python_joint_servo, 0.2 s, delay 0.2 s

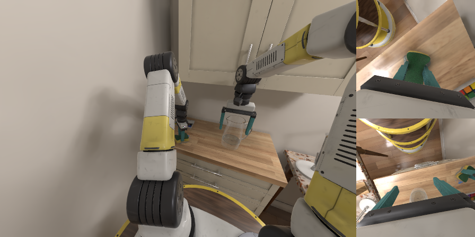R joints -23 16 0 104 -9 64 27, 513 -15 236, 0 0 -100, 0 100 0, 110. L joints 16 36 2 101 -15 41 -53, 593 302 22, 0 0 -100, 75 66 0, 44. Camera -53 38 578, 79 36 -49, 41 -91 0
right.servo_j([-0.396, 0.275, -0.002, 1.814, -0.165, 1.119, 0.470])
right.gripper.move(0.110)
left.servo_j([0.285, 0.636, 0.028, 1.763, -0.266, 0.714, -0.919])
left.gripper.move(0.044)

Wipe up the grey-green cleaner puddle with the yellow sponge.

left.servo_j([0.268, 0.655, 0.028, 1.742, -0.267, 0.720, -0.902])
left.gripper.move(0.042)
